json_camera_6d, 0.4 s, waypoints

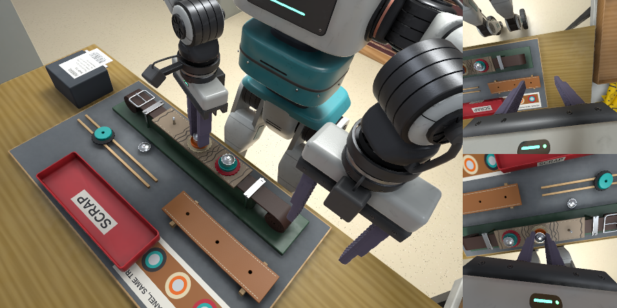R -68 -40 652, -8 60 80, -51 -71 49, 25. L 127 111 431, -8 60 80, 74 57 -36, 78. Base. Camera 602, 7 -60 -79
{"right": {"position": [-0.068, -0.040, 0.652], "rotation": [-0.859, 0.364, -0.359, -0.505, -0.711, 0.488], "gripper": 0.025}, "left": {"position": [0.127, 0.111, 0.431], "rotation": [0.673, -0.558, 0.486, 0.736, 0.572, -0.363], "gripper": 0.078}, "base": [0.000, 0.000, 0.000]}

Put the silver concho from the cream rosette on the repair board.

{"right": {"position": [-0.068, -0.040, 0.652], "rotation": [-0.145, 0.782, -0.605, -0.986, -0.162, 0.027], "gripper": 0.019}, "left": {"position": [0.127, 0.111, 0.431], "rotation": [0.673, -0.558, 0.486, 0.736, 0.572, -0.363], "gripper": 0.078}, "base": [0.000, 0.000, 0.000]}
